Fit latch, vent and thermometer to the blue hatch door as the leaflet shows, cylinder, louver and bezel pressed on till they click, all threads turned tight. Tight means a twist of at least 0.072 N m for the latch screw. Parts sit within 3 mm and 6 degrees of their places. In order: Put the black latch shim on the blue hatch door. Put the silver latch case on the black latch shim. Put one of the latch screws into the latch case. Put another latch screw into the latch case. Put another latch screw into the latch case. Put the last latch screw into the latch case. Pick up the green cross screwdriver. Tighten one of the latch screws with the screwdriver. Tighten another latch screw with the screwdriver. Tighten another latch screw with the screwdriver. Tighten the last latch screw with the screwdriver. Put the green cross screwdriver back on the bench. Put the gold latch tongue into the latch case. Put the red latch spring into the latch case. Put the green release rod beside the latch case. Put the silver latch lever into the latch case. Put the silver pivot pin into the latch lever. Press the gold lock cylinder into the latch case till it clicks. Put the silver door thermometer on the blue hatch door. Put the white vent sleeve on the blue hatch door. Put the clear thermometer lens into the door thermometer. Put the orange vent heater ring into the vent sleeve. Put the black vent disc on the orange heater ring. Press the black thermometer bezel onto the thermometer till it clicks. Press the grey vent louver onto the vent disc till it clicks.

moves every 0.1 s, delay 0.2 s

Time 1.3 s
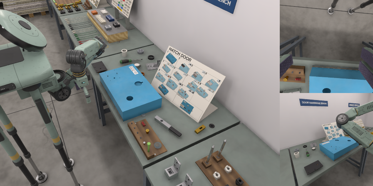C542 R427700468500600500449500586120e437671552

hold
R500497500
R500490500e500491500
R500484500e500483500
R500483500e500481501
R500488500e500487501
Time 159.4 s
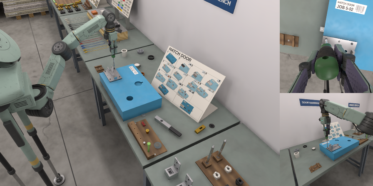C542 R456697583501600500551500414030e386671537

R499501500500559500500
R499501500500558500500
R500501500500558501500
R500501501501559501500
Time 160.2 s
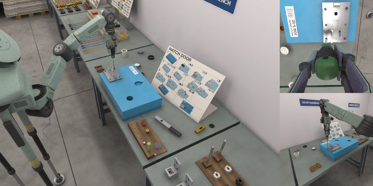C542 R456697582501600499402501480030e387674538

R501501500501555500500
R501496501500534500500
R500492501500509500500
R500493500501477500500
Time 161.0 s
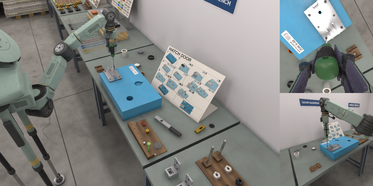C542 R456695583500600500400500495031e388673537

R500499500500442500500
R500499500500441500500
R500500500500442500500
R500500500500441500500
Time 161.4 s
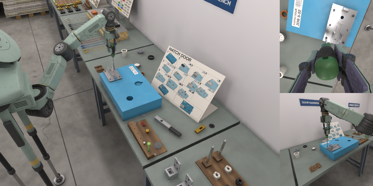C542 R456695583500600500441500420030e388672537

R500500500500440500500
R500500500500441500500
R500500500500441500500
R500499500500442500500
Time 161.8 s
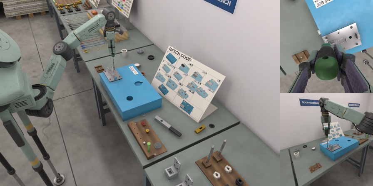C542 R456695583500600500527500404030e388671536

R500499499500442500500
R500499500500441500500
R500500500500440500500
R500500500500442500500
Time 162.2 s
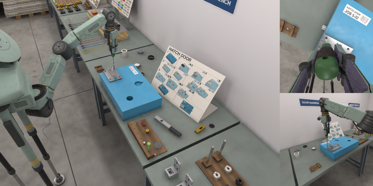C542 R456695583500600500592500461030e388669535

R499500500500441500500
R500499499500442500500
R500499500500441500500
R500500500500441500500
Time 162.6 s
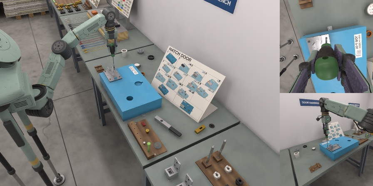C542 R456695582500600500588500547030e387668535

R500500500500445500500
R500499500500466500500
R500499500500487500500
hold
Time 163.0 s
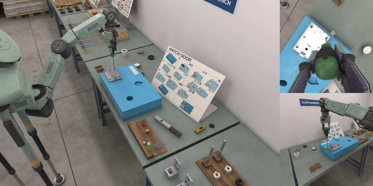C542 R456695583500600500534500594030e387666534

hold
R500505500
R500510500500504500500
R500508500500520500500
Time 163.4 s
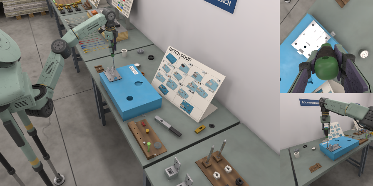C542 R456695582500600500532500595030e387666534

R500503500500538500500
R500502500500546500500
R499502501499547500500
R499502501499549500500
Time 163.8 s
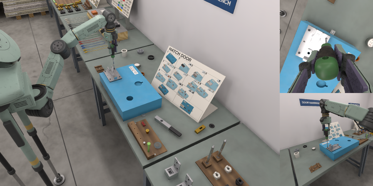C542 R456697582500600501571500570030e386668535

R500502500500548500500
R500502500500549500500
R500502500500545500500
R500502500499527500500
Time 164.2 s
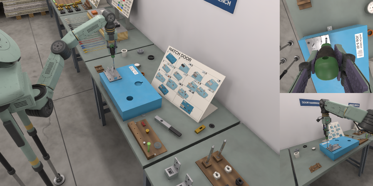C542 R456697582500600501599500512030e386669536

hold
hold
hold
R500503500500509501500
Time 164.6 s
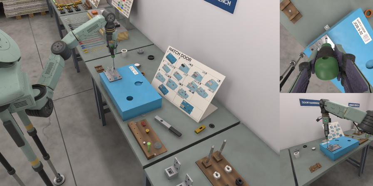C542 R456697582501600500598499480030e386670536

R500503501500517501500
R500504501499520501500
R500504501499520500500
R500504501500520500500
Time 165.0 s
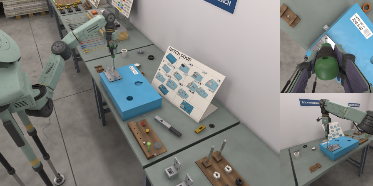C542 R456697583500600500592500460030e386670536

R500504501500520501500
R500504501500520501500
R500504501500520500500
R500504501499519500500
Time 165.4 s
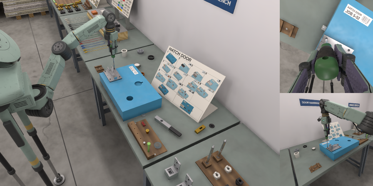C542 R456697582500600500575500434030e386671537

R500504501499519501500
R500504500500520501500
R500504500500520500500
R500504501499520500500
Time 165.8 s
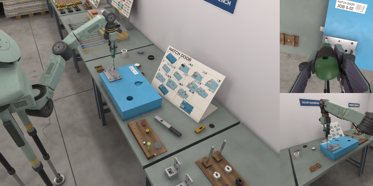C542 R456697582500600500553500415030e387671537

R500504501499520500500
R500504501500520501500
R500504501500520500500
R500504501500521500500
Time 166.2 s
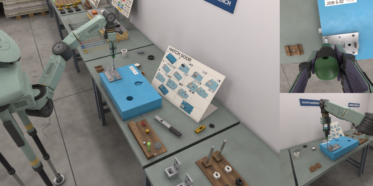C542 R456697582500600500529500404030e387672537

R500504501500520500500
R500504501500520501500
R500504501500520501500
R500504501500515500500
